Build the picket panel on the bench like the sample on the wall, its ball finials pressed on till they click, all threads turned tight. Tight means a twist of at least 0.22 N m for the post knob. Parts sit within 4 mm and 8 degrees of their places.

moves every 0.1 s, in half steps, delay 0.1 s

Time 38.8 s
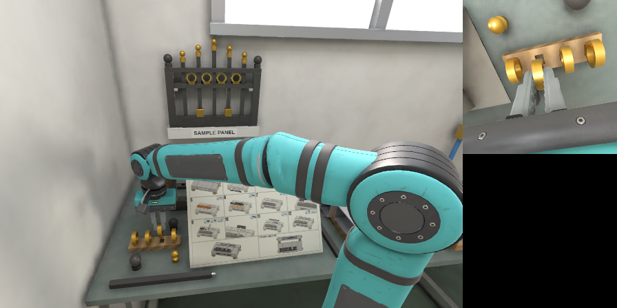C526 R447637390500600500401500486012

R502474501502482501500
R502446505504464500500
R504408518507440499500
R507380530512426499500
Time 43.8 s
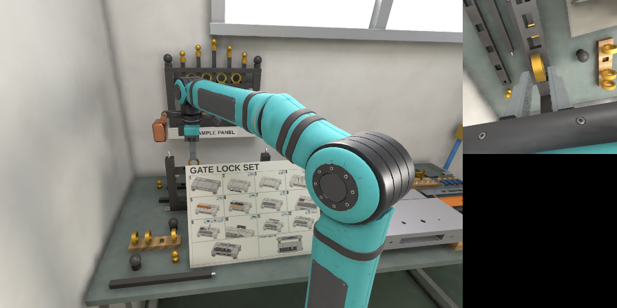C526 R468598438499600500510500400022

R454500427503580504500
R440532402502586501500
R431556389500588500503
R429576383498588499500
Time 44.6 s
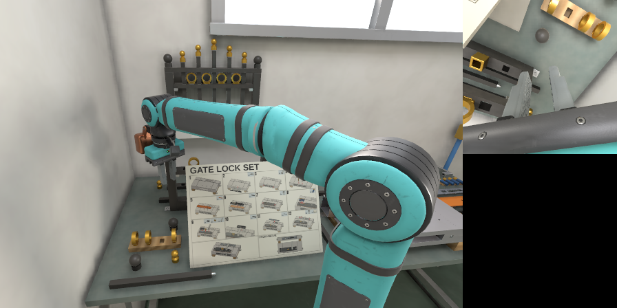C526 R450610410500600501427501431025

R445598400499580502500
R454586414499570502500
R465568433501556503500
R479542458499536502500
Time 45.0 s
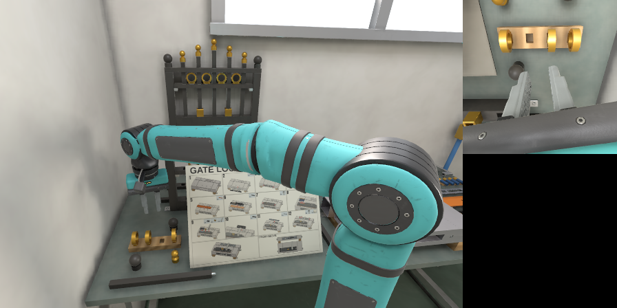C526 R440626394501600500405501470025

hold
hold
R501498498
hold
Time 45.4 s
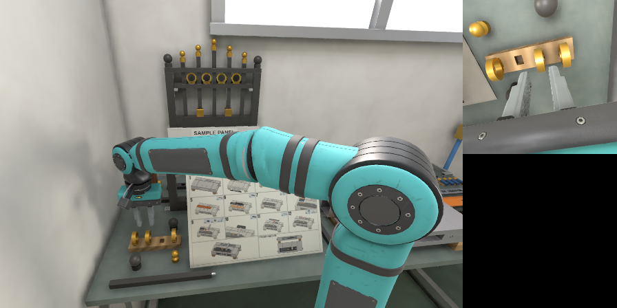C526 R437632389500600500401500486025

hold
R503522499
R503546499
R503560499
R503558499
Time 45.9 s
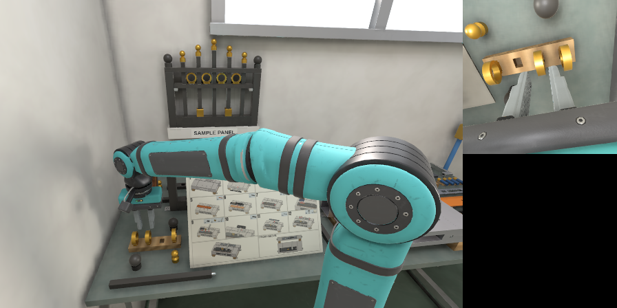C526 R437636389500600500401500485025

R500542500
R501530498
R500516500502502501500
R503506499
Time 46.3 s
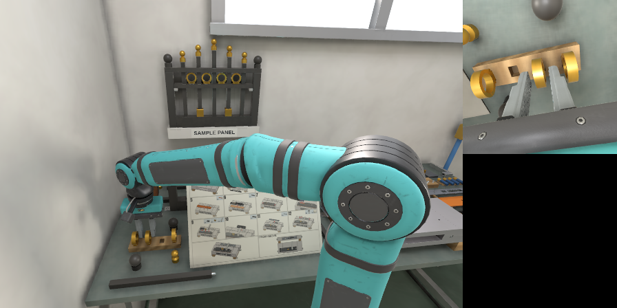C526 R437643389500600500401500485025

hold
hold
hold
R503498499500500500475
hold
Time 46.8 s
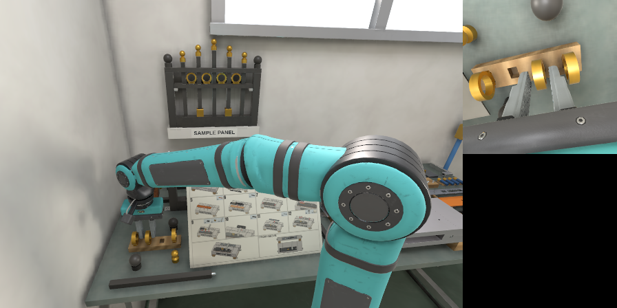C526 R437644389500600501401500486025

hold
hold
R503492499
R503480499
R503466499
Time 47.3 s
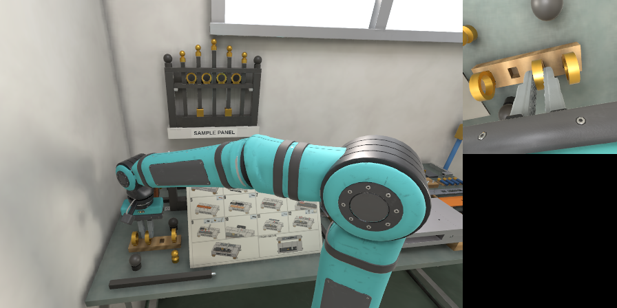C526 R437644389500600501401500486012

R501454498
R501456498
hold
R502484501
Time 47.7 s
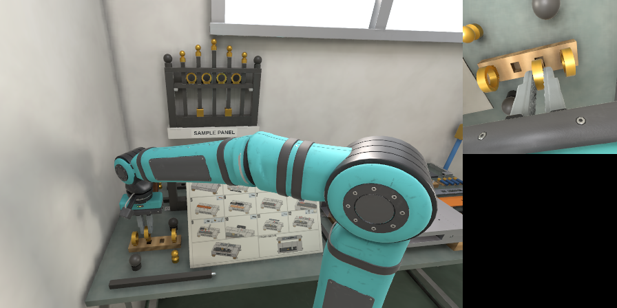C526 R437638389500600501401500486012

hold
hold
hold
hold
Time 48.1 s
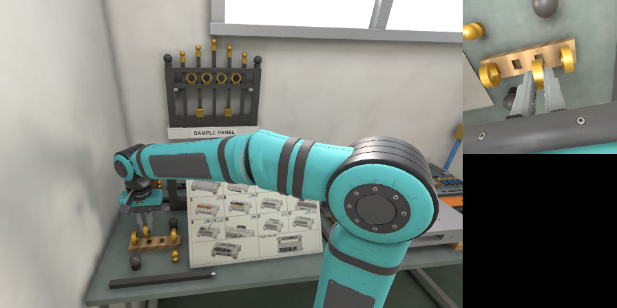C526 R437637389500600501401500486012

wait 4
R509470505502510501500
R516440513506524501500
R531402532514546503500
R548382551522562505500
R563376570528574507500
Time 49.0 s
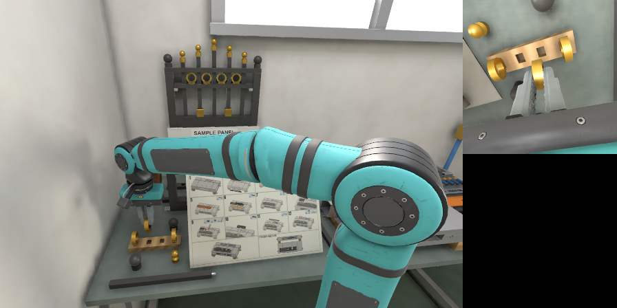C526 R439629391499600503400500497012

R577378582530578511500
R585382588530580511500
R592386592529582510500
R599390593518582505500
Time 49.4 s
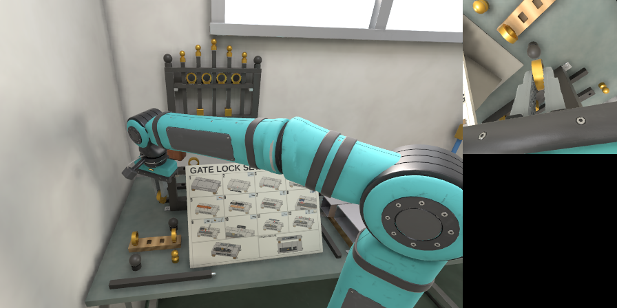C526 R450610403499598519408492538012

R602400590504584500500
R607422595492584503500
R606446601483582507500
R600476607485578517500
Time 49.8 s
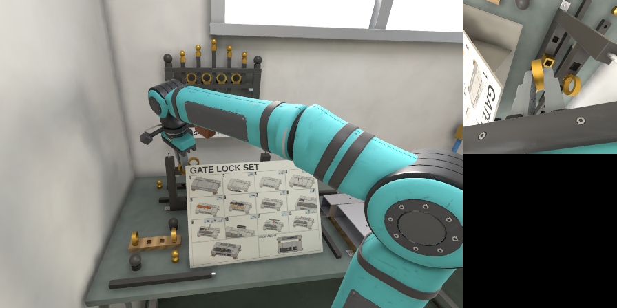C526 R465594418506597523435486575012

R591498607489572526500
R572520588496562525500
R551534567500548522500
R528530537502530514500
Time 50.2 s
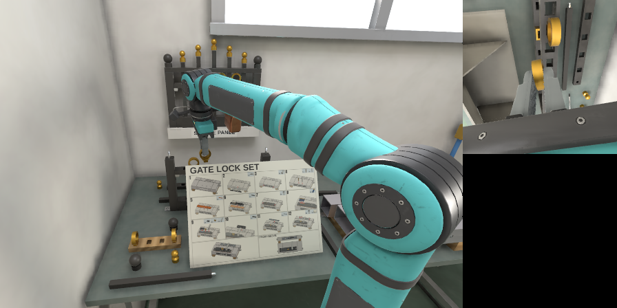C526 R480592434502599513472488595012

R513518518
hold
hold
hold
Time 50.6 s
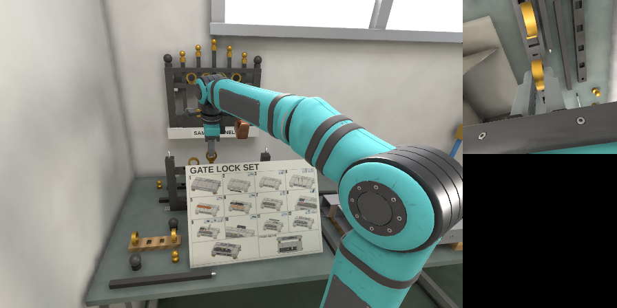C526 R484596439498599514486486598012

R501498498
hold
hold
R499498497
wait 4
R498512499503500499500
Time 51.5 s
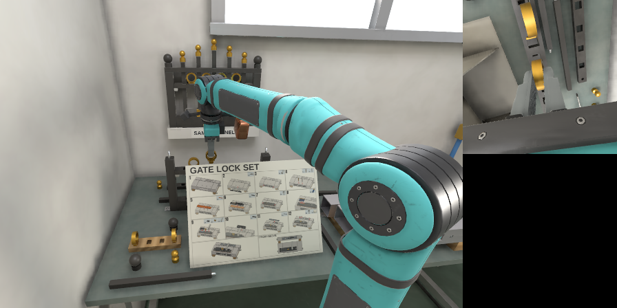C526 R483596439498599514486486598012

R498526499505500498500
R498530499
R499524497
R500512496
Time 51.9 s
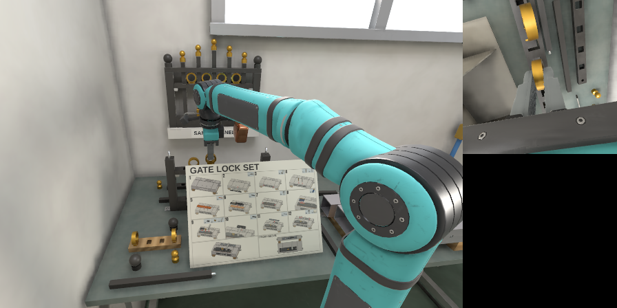C526 R483600440498599516486484598012

R502506492
R502502492498500499500
R502504496494500499500
R501506503487500498500
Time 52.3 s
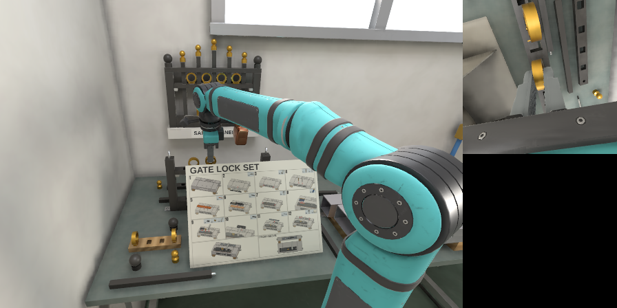C526 R483601439499599516486484598012

R499508506481500497500
R498510508481500497500
R499508506481500497500
R502506505
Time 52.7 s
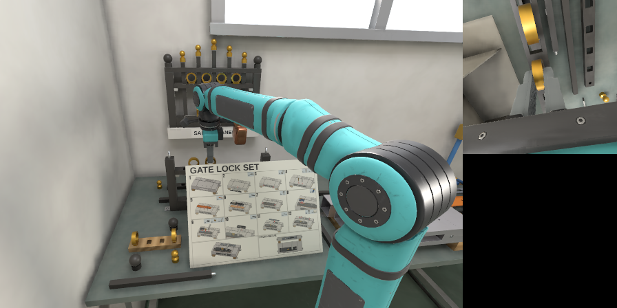C526 R483603440500600507486493599012

hold
hold
hold
R501500498500500500510
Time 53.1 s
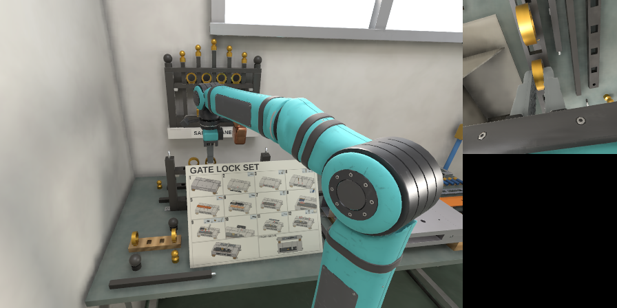C526 R483603440500600503486498599012

hold
hold
hold
R501494498
R501472498
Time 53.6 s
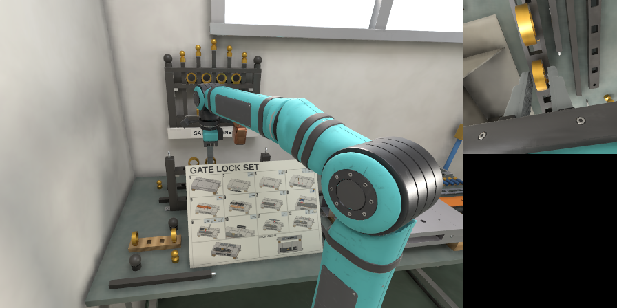C526 R483604440500600502486498599022

R498450495500496500500
R481444475500482500500
R462454451500466500500
R434476422503448499500
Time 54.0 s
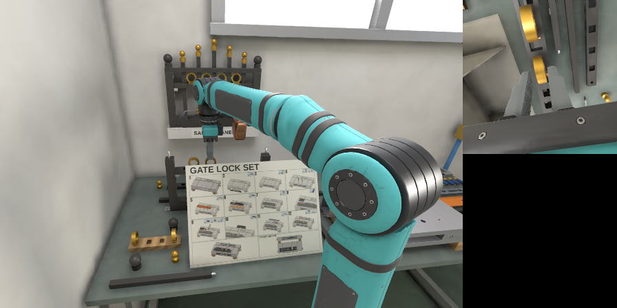C526 R482598440500600502483498599022

R415496398503436499500
R402510385504428497500
R398518378502426496503
R395528379502424496500
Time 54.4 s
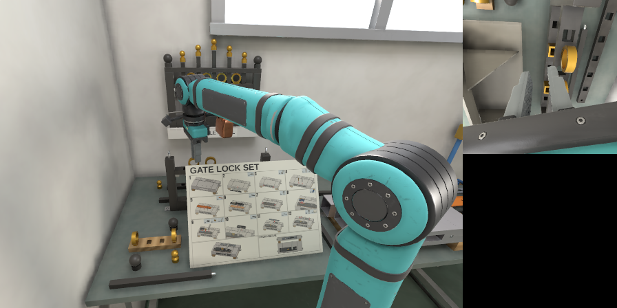C526 R470596426500600504453497588022

R396538382500424496500
R395552388499422497500
R394564395497420496500
R395580406495418497500
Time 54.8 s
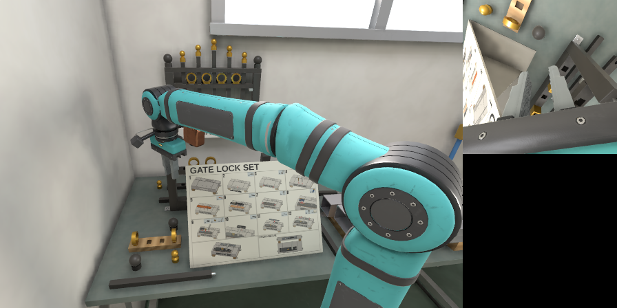C526 R453602407502600505421498561025

R399592417494418499500
R406604430493420501500
R417608442492426503500
R439600457492436503500
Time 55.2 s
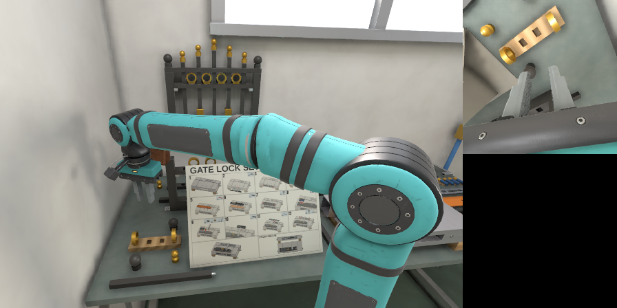C526 R436616393502600504402501519025

R460586473495450502500
R480556487496468503500
hold
hold
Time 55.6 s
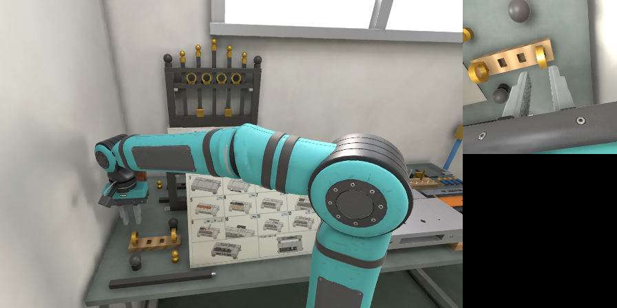C526 R427631387501600501401501488025

hold
hold
hold
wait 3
R504522500
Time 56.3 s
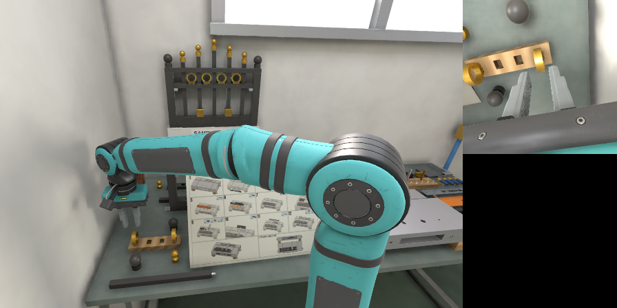C526 R427632387500600500401500486025

R504544500
R504560500
R503556499
R503540499
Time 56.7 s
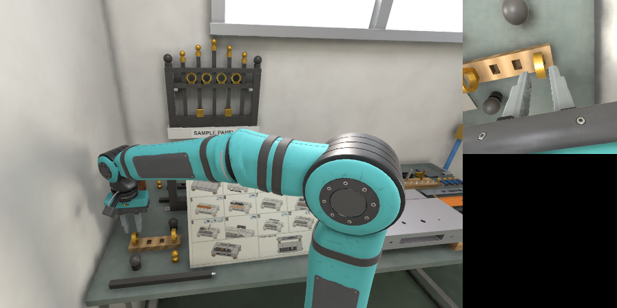C526 R427639388500600500401500486025

R503528499502502501500
R503514499
R503508499
R503502499500500500500
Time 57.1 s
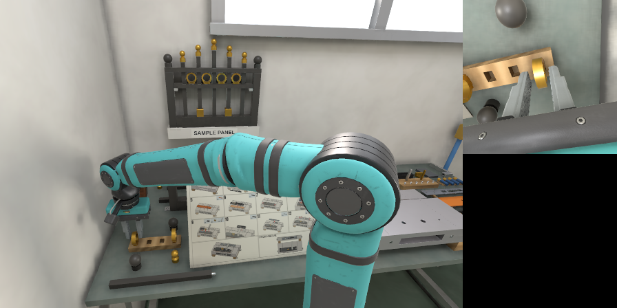C526 R427644388500600501401500486025

hold
R503498499500500500475
hold
hold
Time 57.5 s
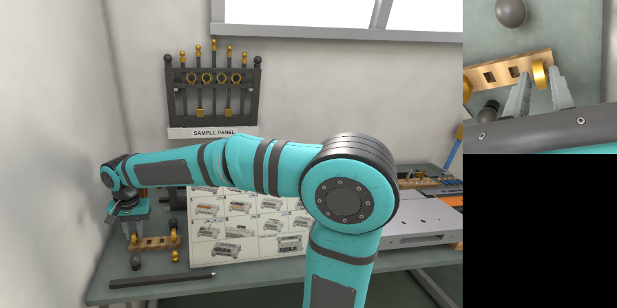C526 R427644388500600501401500486015

hold
R501496498
R501486498
R503472499
R503458499
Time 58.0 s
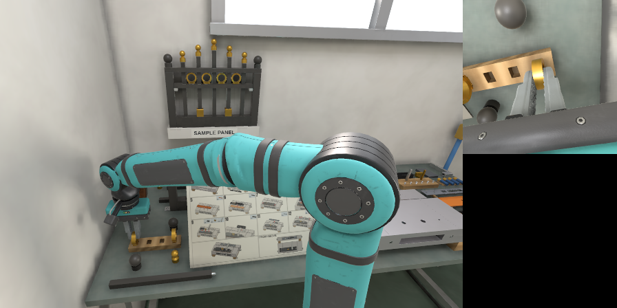C526 R427643387500600501401500486012

R503452499
R503462499
R502476501
hold
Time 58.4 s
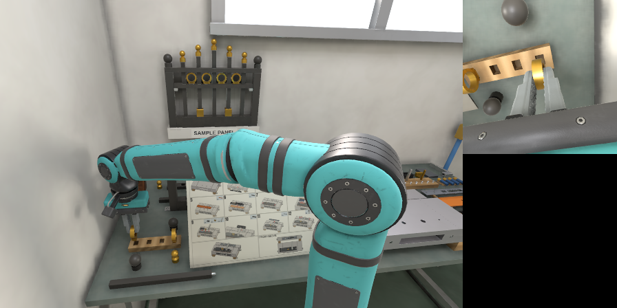C526 R427637387500600501401500486012

hold
hold
R509468505502504501500
R520438514504512500500
R541402534512528499500
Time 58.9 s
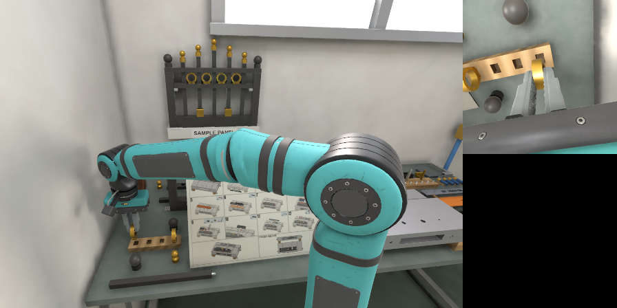C526 R427636388500600501401500487012

R561384551518544500500
R584378570522560500500
R598380581525570504500
R609388589527576505500
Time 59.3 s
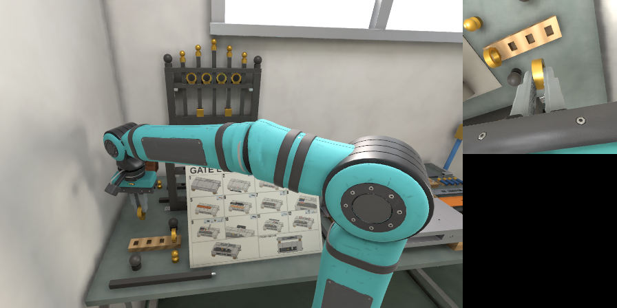C526 R435619395501600508400500507012

R616396593528580507500
R624404592526582506500
R631412591523582507500
R636426590515582505500
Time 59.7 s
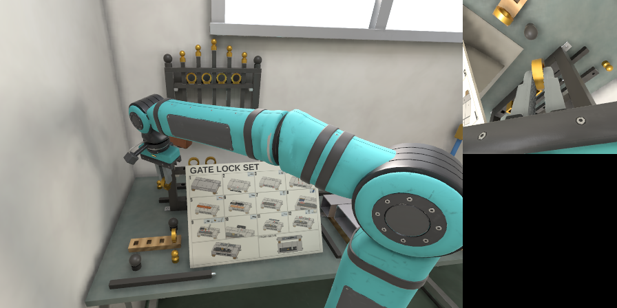C526 R453602409503598521413492548012

R644440587509582505500
R647458586499580506500
R648472584491576509500
R635486587487568520500
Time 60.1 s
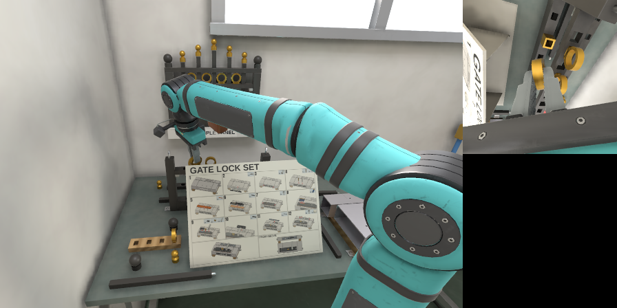C526 R475592424510597524443486581012

R616498589489560530500
R586520573494548530500
R556536553496534525500
R530534529499520515500
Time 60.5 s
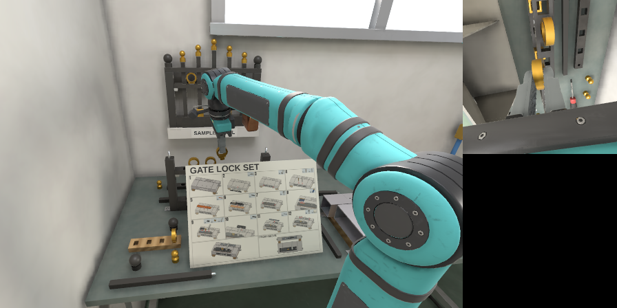C526 R495591438503599515477486596012

R513522514
hold
hold
hold
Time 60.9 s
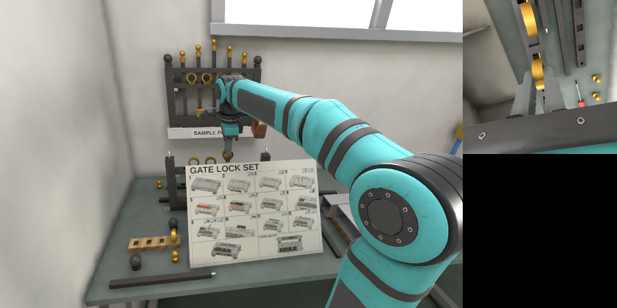C526 R499596441498599514486486598012

hold
hold
R499498497
R497498496
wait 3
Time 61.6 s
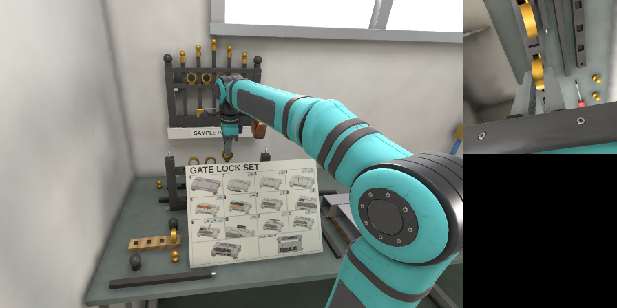C526 R498596441498599514486486598012

R500512500499500497500
R500526500
R499532502497498496500
R501524498
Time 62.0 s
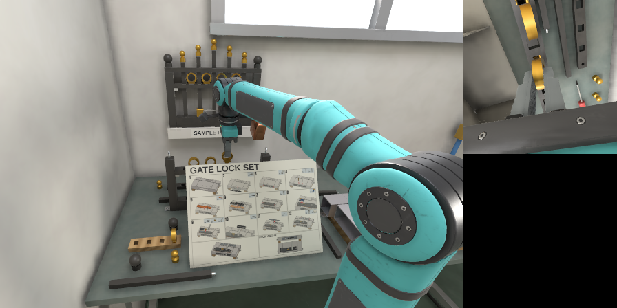C526 R498598442499599514486486598012

R501512494
R502504492
R502502492
R502504496496500500500
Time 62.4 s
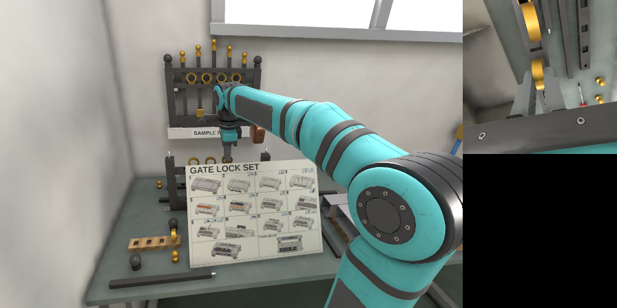C526 R498601441500599513485487598012

R500506500489500499500
R500508504481500497500
R500510509479500496500
R500510509481500497500
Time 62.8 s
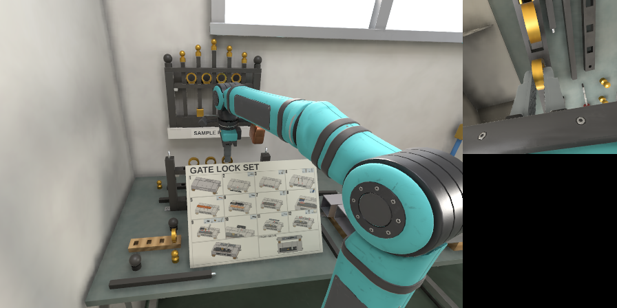C526 R498602441500600507485493599012

R499506506487500498500
hold
R501500498
hold
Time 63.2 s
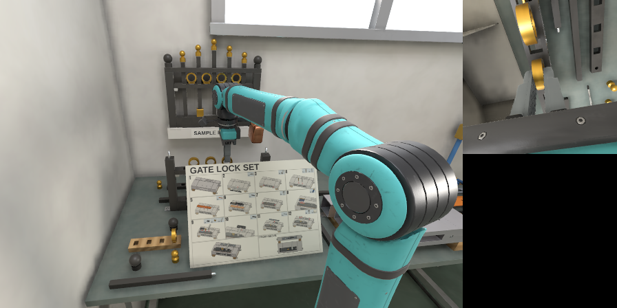C526 R498603443501600499485501599012

hold
R501500498500500500510
hold
hold
